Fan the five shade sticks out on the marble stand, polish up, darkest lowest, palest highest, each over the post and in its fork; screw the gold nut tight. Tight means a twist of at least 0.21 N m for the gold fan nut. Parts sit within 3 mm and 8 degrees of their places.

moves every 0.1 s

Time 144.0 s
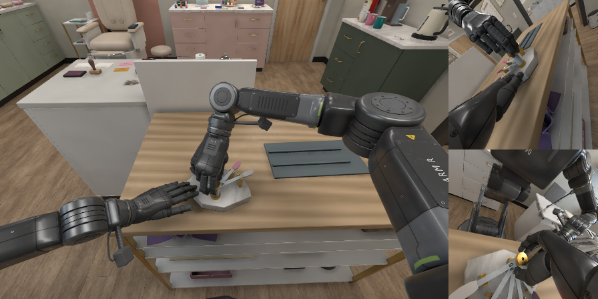C545 R496607326499600500469499405031t515524624i524570626m506570626r490540566l478539560e569553319 L464631313514598514429520433030t556396575i527356597m505347602r483355597l460379587e372577252

R499499500501442499500
R500499500501442499500e454492500
R500499500501447499500e461488498
R501499501502467499500
Lm500518516
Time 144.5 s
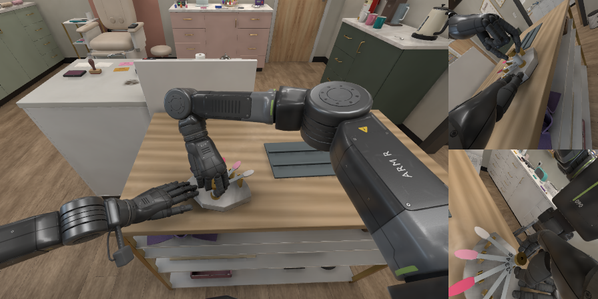C545 R496607326499600499555500416031t515524624i524570626m506570626r490540566l478539560e549549320 L464631313514598514429520433030t556396575i527356597m505347602r483355597l460379587e372577252

hold
hold
Rt500502501i499496500m500496500
Rt500508501i499490500m500490500
Rt500501500i500498500m500498499
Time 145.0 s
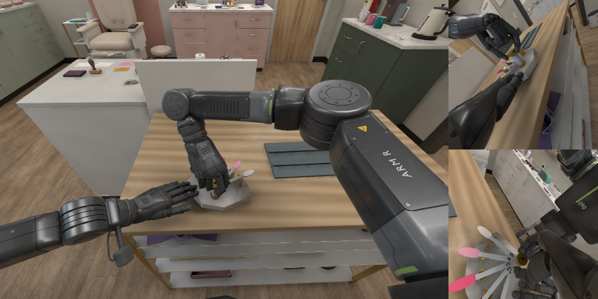C545 R496607327500600500556500417026t515526625i524567626m506567626r490540566l478539560e549548320 L464631313514598514429520433030t556396575i527356597m505347602r483355597l460379587e372577252

Rt501510497i499495498m500495497r500500499l501501499
R501500501500500500500t502520493i499491496m500490495r500500497l501500497
Rt504531487i498484494m500485493
R501499500500501500500m499485494r500500497l501500497
R501499500500503500500t504529488i497483495m499484494r500500497l501500497
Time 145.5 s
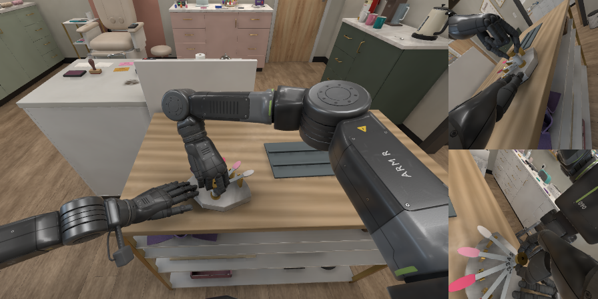C545 R496607326500600500556500417020t514530623i524566625m506566625r490540563l479539557e549548320 L464631313514598514429520433030t556396575i527356597m505347602r483355597l460379587e372577252

R502499500500508500500 Lm500518516
R501499500500519500500r500500497l500500498e511499500
R501499500500531500500r500500497l500500498
R502499500500542500500
R502500500500548501500t504529488i498483494r500501498l500501498e539501500 Lm499518515
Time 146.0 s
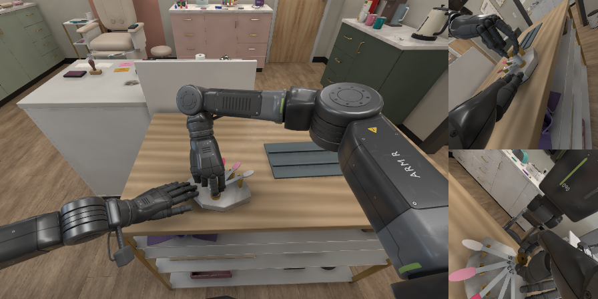C545 R496608327501600500517500402020t514530624i523565625m506565625r491540559l479539553e556550320 L464631313514598514429520433030t556396575i527356597m505347602r483355597l460379587e372577253

R502500500500552501500
R502499500500553500500e548497494
R501500500500553500500r499501499l500501499 Lm500519516
R501500500501553500500e547491488
R501500500501553501500e545484485 Lm500518516
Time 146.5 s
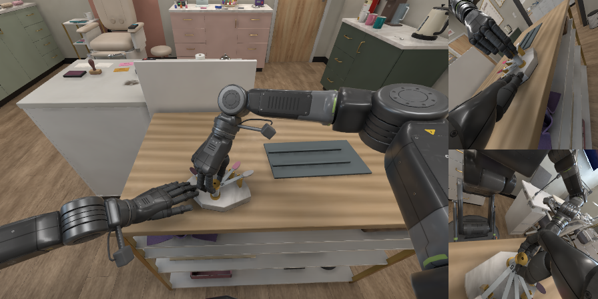C545 R496607327501600500430501428020t515530624i524565625m506565625r490541557l479541552e579547317 L464631313514598514429520433030t556396575i527356597m504347602r483355597l460379587e372577252

R501500500501551501500r500501499l500501499
R501500500500547501500 Lm501518516
R501500500500543501500e516466486 Lm501519517
R500499500500537500500e502455488
R500499500500528500500e490454490
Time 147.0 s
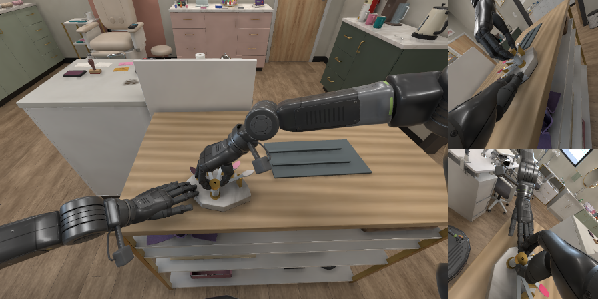C545 R496607326500600500400500501020t514530624i524565625m506565625r490542556l478542551e590532310 L464631313514598514429520433030t556396575i527356597m504347602r483355597l460379587e372576253

R500500500500522500500 Lm501518516
R500500500500521500500 Lm501518516
R501500500500521499500e478465491
R501500499499521499500e491488497
R501500499499525500500e509516505
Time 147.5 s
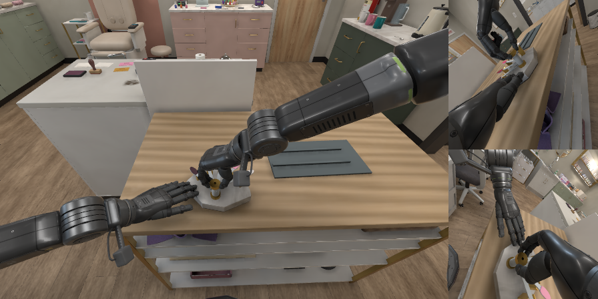C545 R496607326501600500407500538020t514530624i524565625m506565625r490542556l478542551e583515306 L464631313514598514429520433030t556396575i527356597m505347602r483355597l460379587e372577253

R501500500500529500500e515534511
R501500500500533500500e508534512
R500500501500540500500
R500500501500547500500
R500500501500552500500e459503514
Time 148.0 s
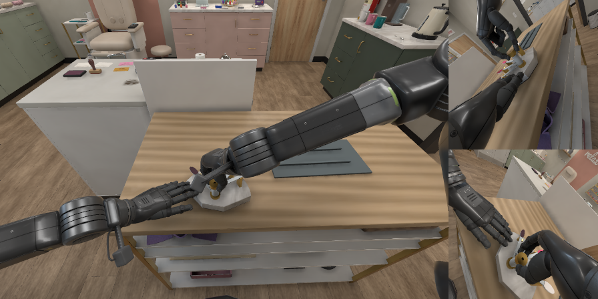C545 R496607326500600500448500585020t513530624i524565625m506565625r490542556l478542551e582527312 L464630313514598514429520433030t556396575i527356597m504347602r483355597l460379587e372576253

R500500501500553499500t506530488r500501499
R500500501500546499500e454499509
R500500501500535499500
R501499501500530500500
R501500501500528500500
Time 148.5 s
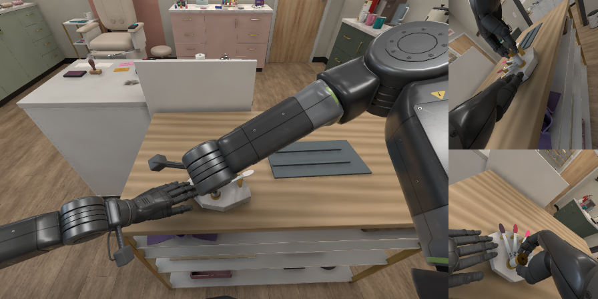C545 R496607326500600500519500598020t513529624i524564625m506565625r490543556l478542551e562528316 L464631313514598514429520433030t556396575i527356597m504347602r483355597l460379587e372577253

R501500501500528500500e477503502
R501500501499527499500t508531487
R501500501499527499500e479501500
R501500501499527500500e479498498
R501499501500528500500
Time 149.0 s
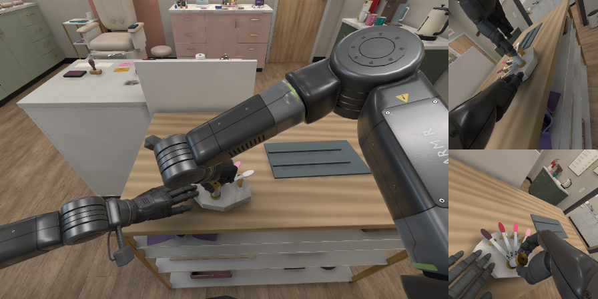C545 R496608326500600500562500578020t511529624i524564625m506565625r490543556l478542551e551529316 L464631313514598514429520433030t556396575i527356597m505347602r483355597l460379587e372577253

R501499500500527500500t511531487
R501500500500521500500
R502500500500515500500 Lm500519517
R502499500500511500500
R502499498499509500500
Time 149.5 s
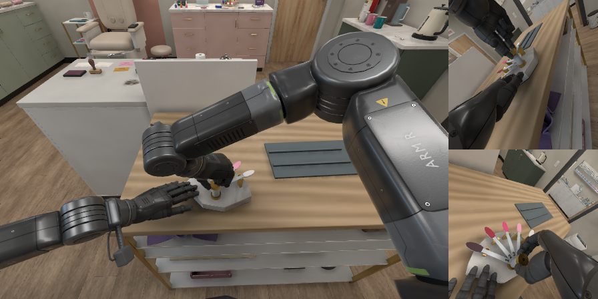C545 R496607326500600501585499553019t516530624i524562624m506566625r490543556l478542551e546531316 L464631313514598514429520433030t556396575i527356597m505347602r483355597l460379587e373577252

R502499498499509500500
R502499498499509500500
R502499498500509500500e495499499
R502499498500509500500e495496498
R502499498500509500500t504530488m499484493e493494497 Lm499518517
